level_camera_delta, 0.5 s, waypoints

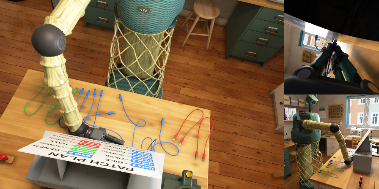R 16 1086 322, 94 0 -34, 0 100 0, 11. Base. Camera 1146, 10 86 49, 99 -12 0

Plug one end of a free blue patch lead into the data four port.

R498500487500501500495 B500500500
